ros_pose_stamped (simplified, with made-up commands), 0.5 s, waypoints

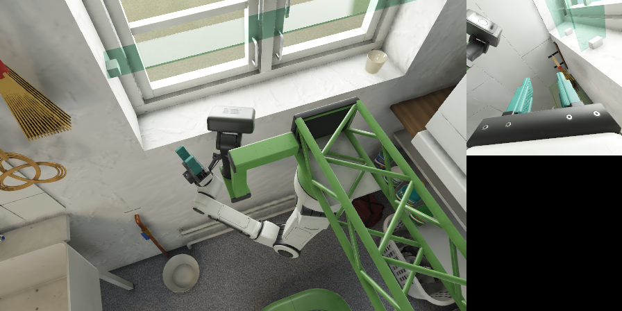R 606 295 1223, 8 24 97, 93 33 -15, 46. Camera 74 284 2020, 51 -13 -85, -32 -95 -4
pose: {position: {x: 0.6064, y: 0.2946, z: 1.2233}, orientation: {x: -0.120, y: -0.037, z: -0.565, w: 0.815}}
gripper: {position: 0.0462}

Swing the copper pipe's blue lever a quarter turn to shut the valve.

pose: {position: {x: 0.6108, y: 0.3324, z: 1.1343}, orientation: {x: -0.127, y: 0.227, z: -0.447, w: 0.856}}
